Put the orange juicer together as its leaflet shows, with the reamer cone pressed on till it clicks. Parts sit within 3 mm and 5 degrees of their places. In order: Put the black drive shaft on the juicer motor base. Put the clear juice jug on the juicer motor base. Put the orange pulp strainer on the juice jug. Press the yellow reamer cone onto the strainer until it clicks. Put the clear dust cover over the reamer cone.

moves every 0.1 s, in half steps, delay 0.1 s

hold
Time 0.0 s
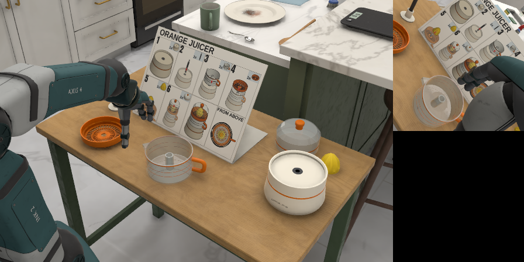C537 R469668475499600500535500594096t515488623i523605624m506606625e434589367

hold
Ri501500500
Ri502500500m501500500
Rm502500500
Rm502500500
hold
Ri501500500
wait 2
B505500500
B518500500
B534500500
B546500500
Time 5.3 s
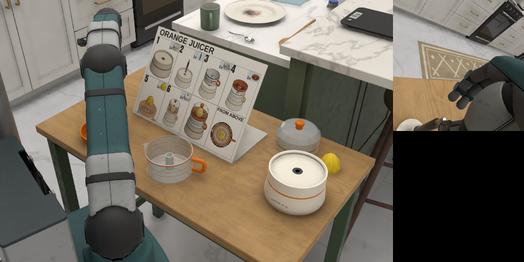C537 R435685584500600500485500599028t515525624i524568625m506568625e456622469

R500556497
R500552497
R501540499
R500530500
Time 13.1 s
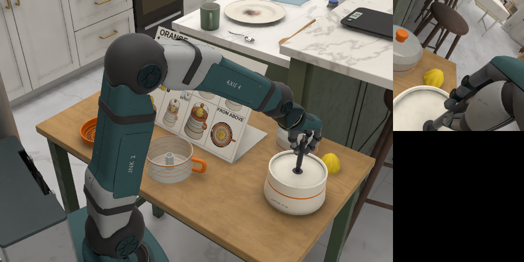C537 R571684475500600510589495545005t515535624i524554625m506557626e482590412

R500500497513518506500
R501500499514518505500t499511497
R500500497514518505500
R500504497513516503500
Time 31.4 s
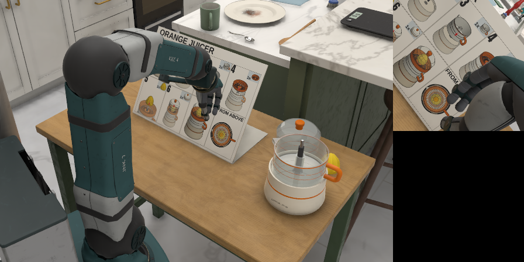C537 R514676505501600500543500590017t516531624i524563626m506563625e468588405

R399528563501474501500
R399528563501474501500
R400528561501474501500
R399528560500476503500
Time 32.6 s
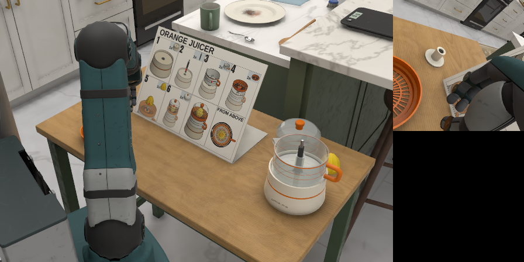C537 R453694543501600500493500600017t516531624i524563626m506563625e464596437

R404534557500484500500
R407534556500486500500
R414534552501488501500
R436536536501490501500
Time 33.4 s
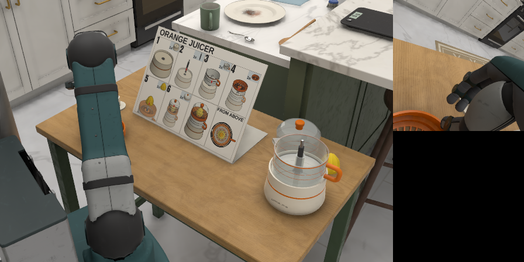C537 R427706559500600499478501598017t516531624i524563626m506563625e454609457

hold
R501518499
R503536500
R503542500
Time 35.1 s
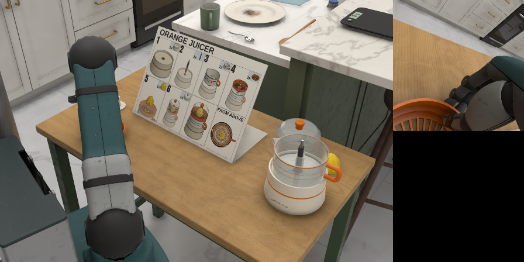C537 R427717559500600500478500598004t515536625i524554626m506555625e453613461

Ri499497499m500499499
Rt501509497i498494498m500497498
Rt502516493i497490496m499493496
Rt502521490i496488494m499490494
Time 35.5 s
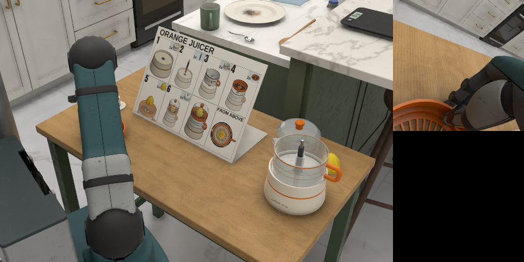C537 R427717559500600500478500598000t515538626i524553626m507554626e453613461

Rm499490495
Rt503521492i497488495
R504488498t503520492
R512470495500502500500
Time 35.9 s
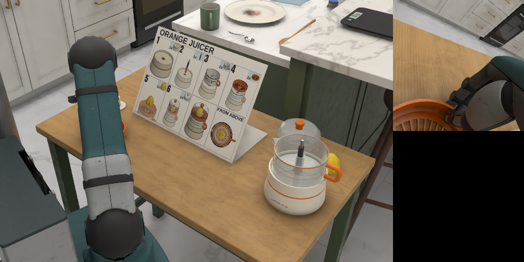C537 R427717559500600500478500598000t514540624i523552626m507552625e453614461

R534456482500506500500
R563456468500510500500
R584458457500514500500
R594460455500516500500
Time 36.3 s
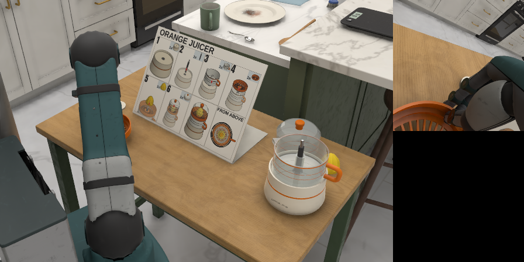C537 R432711556500600500481500598000t515539624i524551626m507552625e456608455

R598462453499516499500
R598462453499518499500
R598462453497518500500
R601462453497520500500
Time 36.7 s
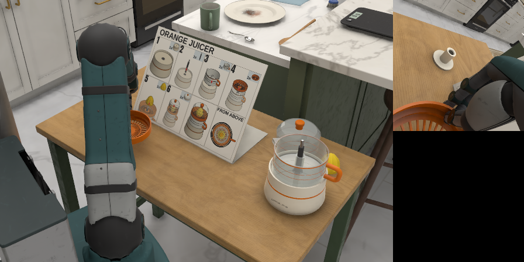C537 R453701545500600501494499600000t515539624i524551626m507552625e463599444

R601462453499520499500
R601460453499520499500
R599460455497520500500
R601460456497522500500
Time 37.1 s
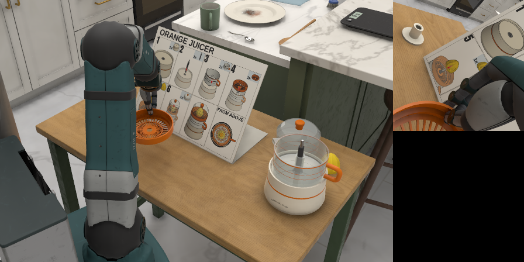C537 R473693536500600500509500600000t515539624i524551626m507552625e469594432

R601458456499522499500
R601456456499522499500
R601454456497522500500
R600450457497522500500
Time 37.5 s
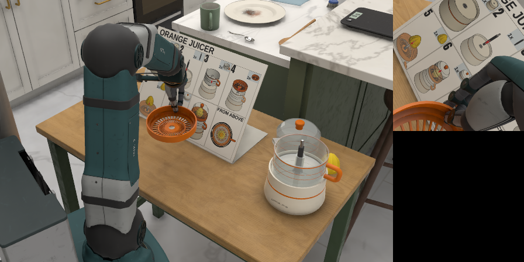C537 R490686527500600500522501597000t515539624i524551626m507552625e471590422

R598448459497522500500
R600444460496522499500
R601446462494522500500
R604454461496524502500
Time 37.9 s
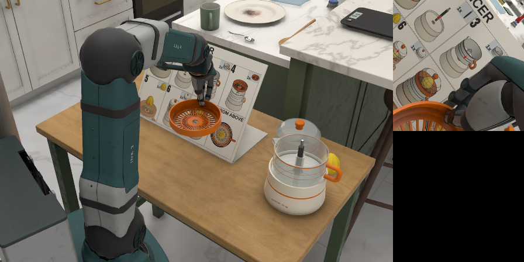C537 R510676519499600498538502592000t515539624i524551626m507552625e472589415

R605464460496524502500
R606474456497524500500
R609484453497524500500
R612490450497524500500
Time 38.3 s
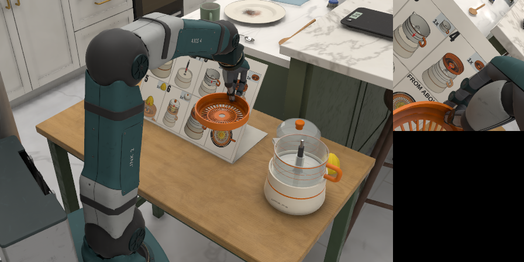C537 R533666510497600496555505583000t515539624i524551626m507552625e475589415

R610494448497524500500
R609494447499524499500
R609496447499522499500
R609496447499522499500
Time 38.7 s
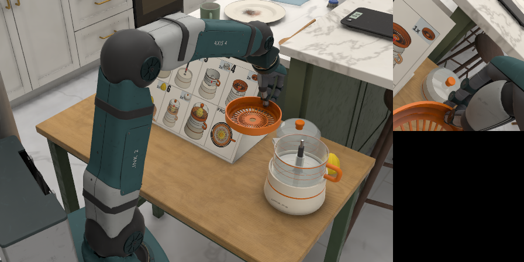C537 R552665501495600495567507574000t515539624i524551626m507552625e480590416

R606500447500522500500
R603502447500520500500
R588508455499516499500
R565516466499512499500
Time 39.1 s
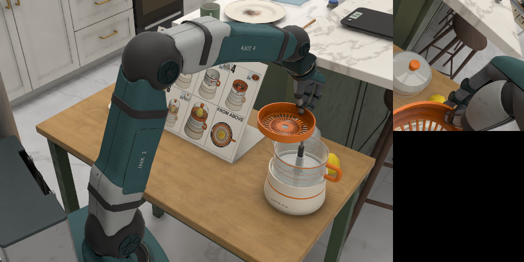C537 R575664490494600496579507561000t515539624i524551626m507552625e489593419

R537514479
R515508489
hold
R503500497
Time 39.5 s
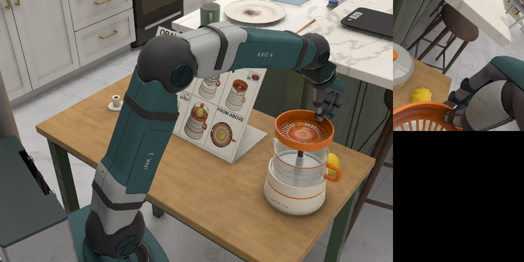C537 R584667486494600496582507556000t515539624i524551626m507552625e494595420

hold
hold
R499508504499498499500t504521491
R499520507499494499500
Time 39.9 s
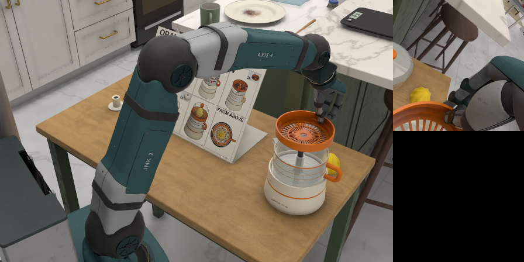C537 R584667485495600496582507556000t515539624i524551626m507552625e494595420

R499532507497496500500
R500538503
R500536500
R500532500
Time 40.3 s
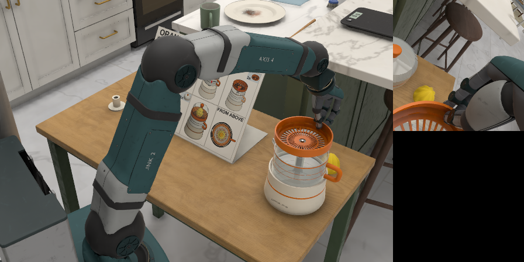C537 R584673487495600494581508558000t515539624i524551626m507552625e495596421

R500530500
R500526500
R500514500
hold
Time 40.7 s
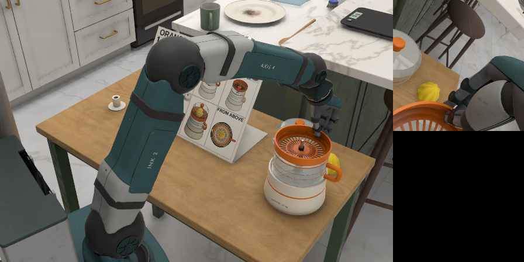C537 R584679487495600494581508558000t515539624i524551626m507552625e497596422

R500500500
hold
Rt503516494i497492497m499493497
Rt501506498i499497499m500498499
Rt500499500i500501500m500501500
Rt500497500i500503500m500503500
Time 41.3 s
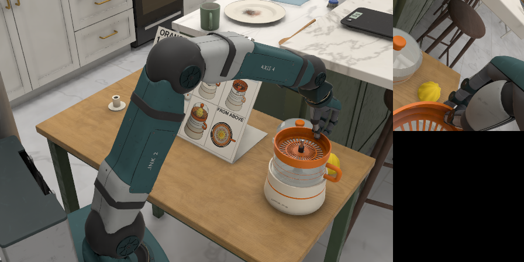C537 R584680487495600494581508558000t515539624i524552626m506553625e497596422

Rt500496500i500505500m500505500
Rt500491500i501514501m500510500
Rt500493500i500510500m500508500
Rt501497500
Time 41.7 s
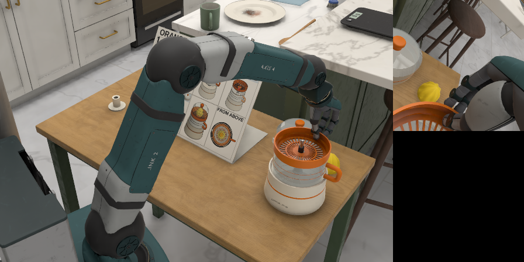C537 R584680487495600494581508558010t515534624i525558626m507559625e497596422

Ri499500499
hold
R500496500
R500478500
R500456500t500494500i500506500m500506500
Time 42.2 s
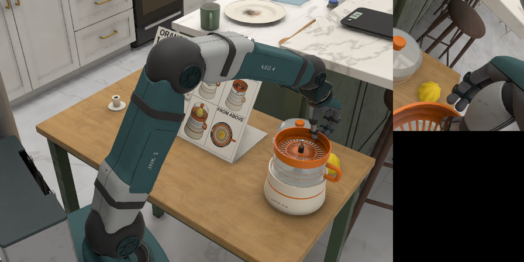C537 R584680487495600494581508558018t515530624i524563625m507564625e497596422

R506442505t500482500i500518500m500517500
R516442515499500501500t500473500i500527500m500525500
R535458533498500506500m500521500
R550482550495500509500
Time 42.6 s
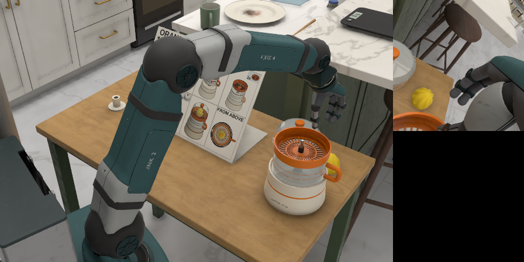C537 R586669488494600494581508558050t515515625i524580626m507580625e496596422

R557522559494500510500
R554556556494500513500
R544582544495500509500
R532596531498500506500
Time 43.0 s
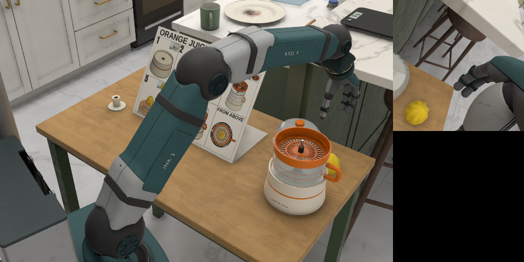C537 R596672499486598489580517558074t515502624i524591625m507591625e511608433

R519600517
R510596509
R504578504500500500500
R501554501
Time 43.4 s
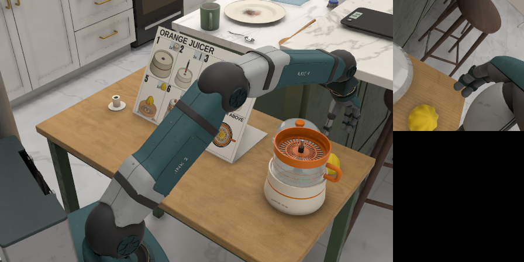C537 R601692503483598488579521557074t515502624i524591625m507591625e519618439

R500528500
hold
hold
hold
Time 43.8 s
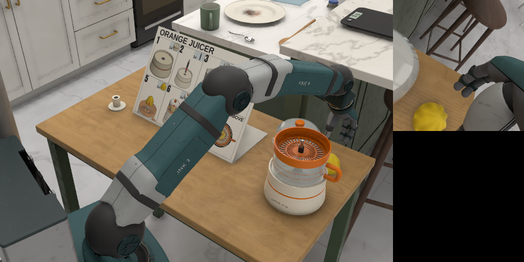C537 R601700504483598488579521557074t515502624i524591625m507591625e520620440

R500500500
R500510500
R501528499
R500546497
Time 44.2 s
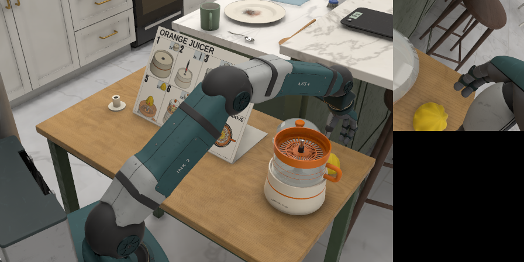C537 R601701504483598488579521557074t515502624i524591625m507591625e520620440

R499556499
R500554500
R500544500
R500536500
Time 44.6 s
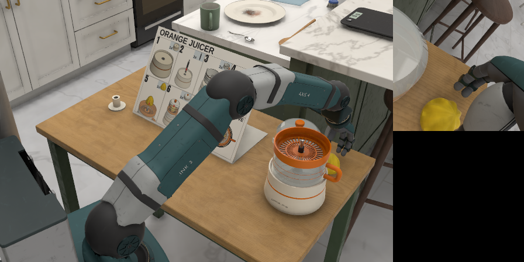C537 R601711504483598488579521557074t515502624i524591625m507591625e522623442

R500526500
R500518500
hold
hold
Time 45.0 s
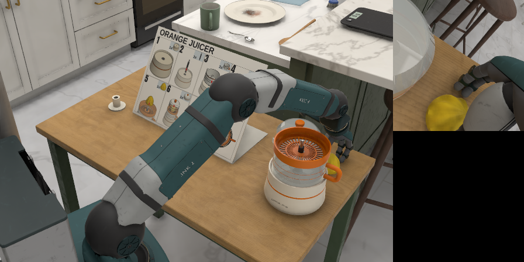C537 R601717504483598488579521557074t515502624i524591625m507591625e523625443

Rt500505500i500495500m500495500
hold
Rt500505500i500495500m500495500
R500500500t500505500i500495500m500495500
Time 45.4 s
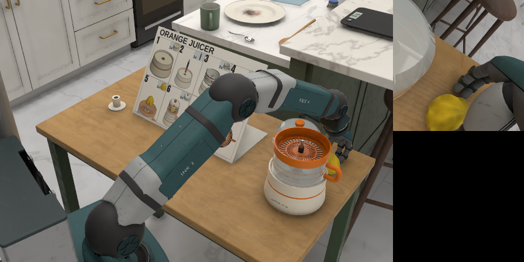C537 R601717503483598488579521557066t515506624i524587625m507587625e523625443

Ri500495500m500495500
Rt500504500i500495500m500495500
Rt500504500i500495500m500495500
Rt500504500i500495500m500495500
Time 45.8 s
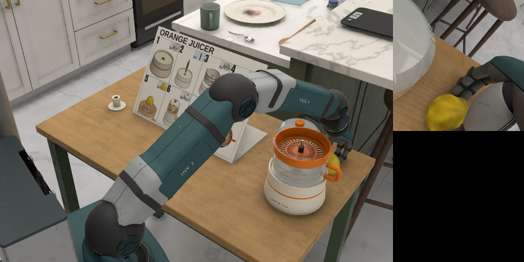C537 R601717503483598488579521557056t515510624i524582625m507582625e523625443

Rt500504500i500495500m500495500
Rt500499500i500495500m500501500
Rt500504500i500499500m500498500
Rt500512499i499497500m500495499
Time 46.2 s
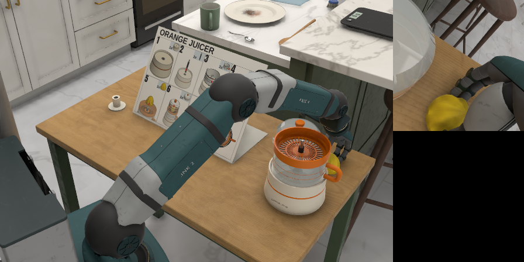C537 R601717503483598488579521557051t515511625i524577626m507579626e523625443

Rt501520497i499493499m500491498
Rt501519497
Rt501520497i499489498m499489497
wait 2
R500478500
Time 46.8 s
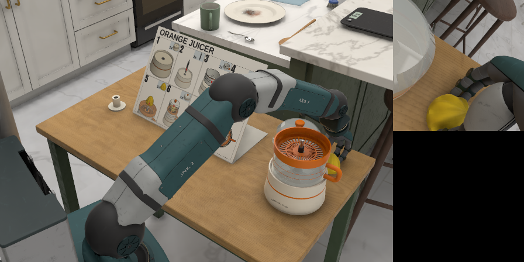C537 R601717504483598488579521557048t515514624i524576625m506578625e523625443

R499454499
R497426497
R494408495
R491398492
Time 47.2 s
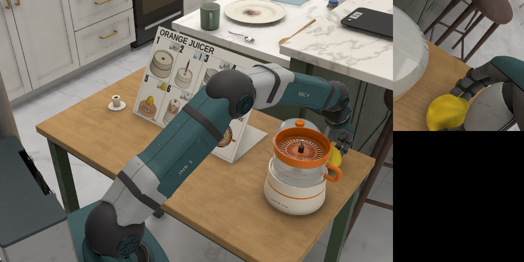C537 R601711503483598488579521557048t515514624i524576625m506578625e521622441

R485396487
R482398484
R478400480
R473402476500502500500
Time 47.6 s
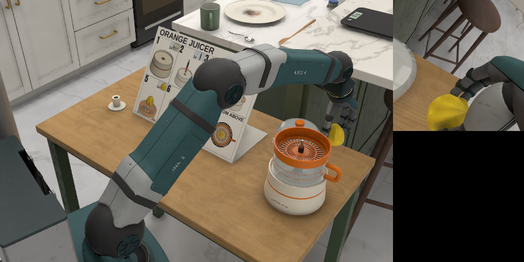C537 R598687501484598488579520557048t515514624i524576625m506578625e515613437

R468408469
R458416460499502501500
R449426452499502501500
R437448441
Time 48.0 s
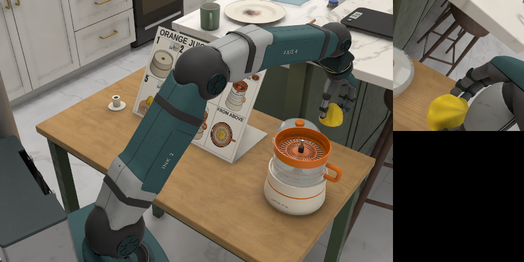C537 R593669496484598488580520557048t515514624i524576625m506578625e506604430

R431472436499502501500
R430502437499502501500
R437524444499502501500
R457536461
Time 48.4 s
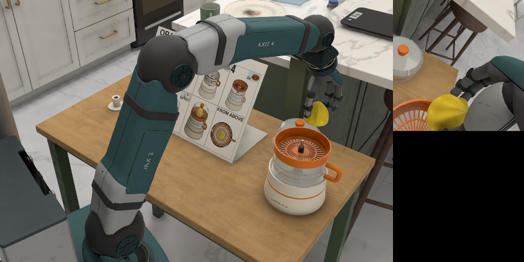C537 R577661482484598489581520555048t515514624i524576625m506578625e492594419

R476536479
R491524492
hold
hold
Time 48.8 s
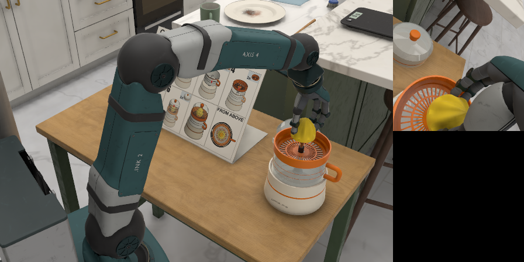C537 R571667476483598488581521555048t515514624i524576625m506578625e486591415

hold
R503512500
R503524500
R500530500501500499500
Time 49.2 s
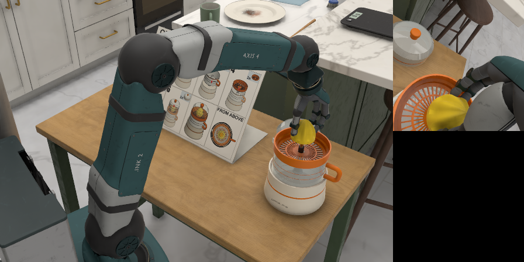C537 R571669476483598488581521555048t515514624i524576625m506578625e487592415

R500528500
R500524500
R500520500
R500518500
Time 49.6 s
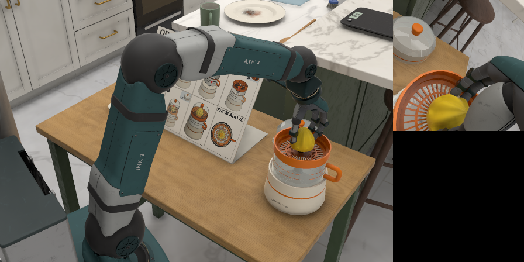C537 R571675476484598489581520555048t515514624i524576625m506578625e488592416

R500514500
R500514500
Rm501491499
hold
hold
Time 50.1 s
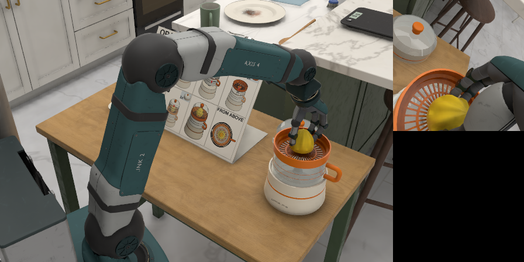C537 R571676476484598489581520555048t515513624i524575625m506577625e488592416

Rt500511499i500496499m500496499
Rt499500500i499500500m499500500
Rt500498500i500502500m499502500
Rt500497500i500505500m500505500
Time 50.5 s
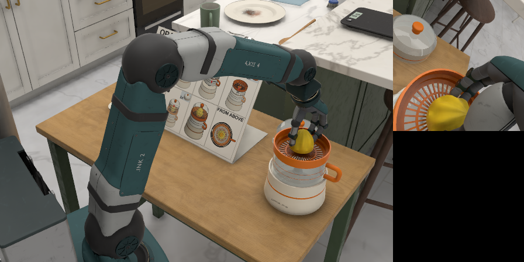C537 R571676476484598489581520555051t515510624i523576625m506577625e488592416

Rt501492500i500513500m500511500
Rt501486500i500519500m500518500
Rt500491500i500513500m500513500
Rt500497500m500506500
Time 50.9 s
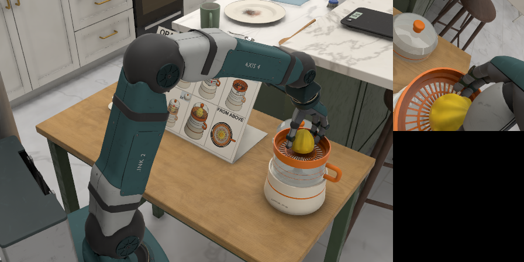C537 R571677476483598489581520555078t515499624i524592625m506592625e488592416

hold
hold
R500488500t500501500
R500466500m501500500
R500446500
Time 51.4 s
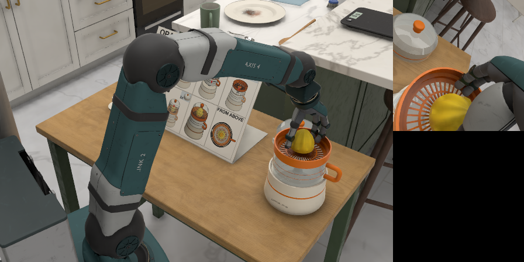C537 R571676476483598489581520555081t515499624i524595625m506595625e488592416

R500434500
R502430504t500512500i500487500m500488500
R504430514501498499500
R508442536504494496500t500511500i500488500m499488500
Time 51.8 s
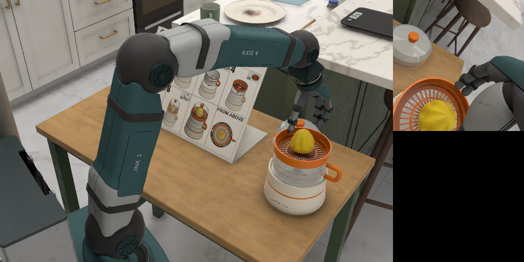C537 R571663476484598489581520555075t515502625i524591625m507592625e486591415

R511460566506490490500t500510500m500493500
R515486588508488488500t500503500i500495500m500495500
R517514595509488490500t500502500i500495500m500495500
R515540594508488491500t500503500
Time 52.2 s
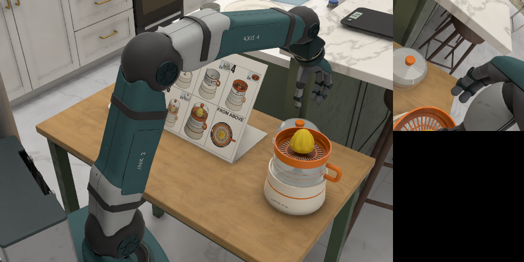C537 R573655486489599491579514560050t515514625i524580625m507580625e488593419

R515554588508490491500t500499500i501500500m500499500
R515564583507490493500t500505499i500498499m500497499
R515570580505492494500t500502500i500499500m500499500
R514576577507492495500t500507499i499497500m500497499
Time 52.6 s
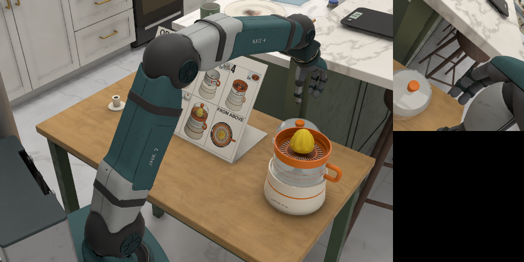C537 R577663505496600496574506566046t515516625i524576625m506576625e496598428

R514578574507494495500t499500500i500500501m500501500
R512580567504494496500t500499500i500501500
R513580560503494497500
R511574548503496497500
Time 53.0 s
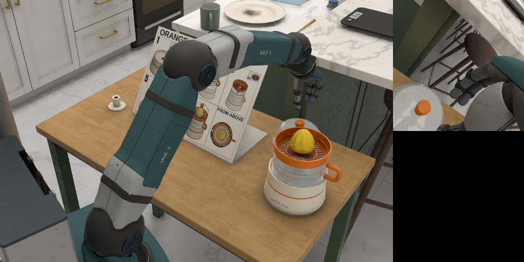C537 R581681523499600499570502571040t515519624i524575625m506575625e503606439

R506558529
R502538513
R500516503
hold
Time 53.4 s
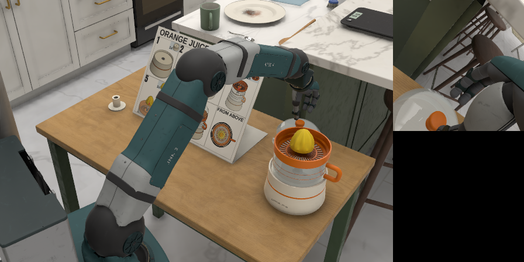C537 R583693530500600500569500572042t515518624i524575625m506575625e508613445

hold
R494516498
R493532496500500500500
R496536496
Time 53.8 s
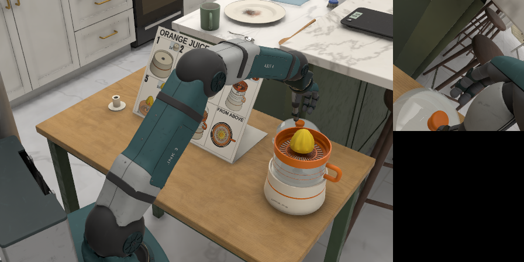C537 R582695530500600500569500572042t515518624i524575625m506575625e508613445

R499530499
R500526500
R500522500
hold
